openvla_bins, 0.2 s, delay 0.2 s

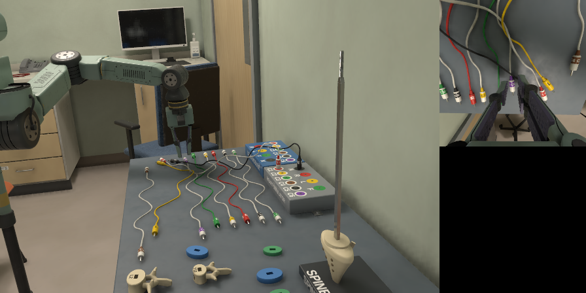R -119 11 1364, 8 92 37, -99 13 -11, 19. Base. Camera 1221, -6 -95 -30

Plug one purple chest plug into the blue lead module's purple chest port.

130 137 132 128 122 127 40 128 128 128
